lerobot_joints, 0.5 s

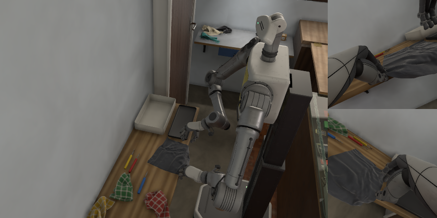R joints 35 22 -105 112 -19 -96 114, 373 31 80, 18 8 -98, 98 0 18, 34, tips 15 26 134, 25 76 135, 7 76 135, -11 76 131. L joints 6 56 -88 96 -78 -61 148, 346 234 15, 49 -24 -84, -87 0 -50, 0, tips 17 -44 135, 22 -57 136, 8 -52 136, -11 -51 132. Torso joints 906. Base. Camera 178 1222 1371, 21 -72 -66, -96 -29 1
{"right_j1.pos": 34.8, "right_j2.pos": 21.5, "right_j3.pos": -104.6, "right_j4.pos": 112.4, "right_j5.pos": -19.3, "right_j6.pos": -96.1, "right_j7.pos": 114.0, "right_grip.pos": 33, "right_thumb_x.pos": 14.5, "right_thumb_y.pos": 25.8, "right_thumb_z.pos": 134.0, "right_index_x.pos": 24.6, "right_index_y.pos": 76.0, "right_index_z.pos": 135.4, "right_middle_x.pos": 6.6, "right_middle_y.pos": 76.1, "right_middle_z.pos": 135.2, "right_ring_x.pos": -11.3, "right_ring_y.pos": 76.2, "right_ring_z.pos": 131.1, "left_j1.pos": 6.5, "left_j2.pos": 55.8, "left_j3.pos": -87.7, "left_j4.pos": 96.3, "left_j5.pos": -77.9, "left_j6.pos": -60.6, "left_j7.pos": 147.7, "left_grip.pos": 0, "left_thumb_x.pos": 17.4, "left_thumb_y.pos": -44.2, "left_thumb_z.pos": 135.3, "left_index_x.pos": 21.8, "left_index_y.pos": -56.6, "left_index_z.pos": 136.3, "left_middle_x.pos": 7.7, "left_middle_y.pos": -51.5, "left_middle_z.pos": 135.9, "left_ring_x.pos": -11.2, "left_ring_y.pos": -51.2, "left_ring_z.pos": 131.8, "t1.pos": 905.8, "forward.pos": 0.0, "left.pos": 0.0, "turn_left.pos": 0.0}

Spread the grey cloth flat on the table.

{"right_j1.pos": 41.9, "right_j2.pos": 22.7, "right_j3.pos": -93.4, "right_j4.pos": 106.3, "right_j5.pos": 6.6, "right_j6.pos": -85.0, "right_j7.pos": 104.6, "right_grip.pos": 33, "right_thumb_x.pos": 14.4, "right_thumb_y.pos": 25.9, "right_thumb_z.pos": 134.0, "right_index_x.pos": 24.5, "right_index_y.pos": 76.7, "right_index_z.pos": 135.1, "right_middle_x.pos": 6.7, "right_middle_y.pos": 76.1, "right_middle_z.pos": 135.2, "right_ring_x.pos": -11.3, "right_ring_y.pos": 76.2, "right_ring_z.pos": 131.0, "left_j1.pos": 6.5, "left_j2.pos": 55.8, "left_j3.pos": -87.7, "left_j4.pos": 96.3, "left_j5.pos": -77.9, "left_j6.pos": -60.7, "left_j7.pos": 147.8, "left_grip.pos": 0, "left_thumb_x.pos": 21.2, "left_thumb_y.pos": -73.9, "left_thumb_z.pos": 122.5, "left_index_x.pos": 21.3, "left_index_y.pos": -37.8, "left_index_z.pos": 127.9, "left_middle_x.pos": 6.0, "left_middle_y.pos": -43.2, "left_middle_z.pos": 131.4, "left_ring_x.pos": -11.3, "left_ring_y.pos": -52.0, "left_ring_z.pos": 131.7, "t1.pos": 906.0, "forward.pos": 0.0, "left.pos": 0.0, "turn_left.pos": 0.0}
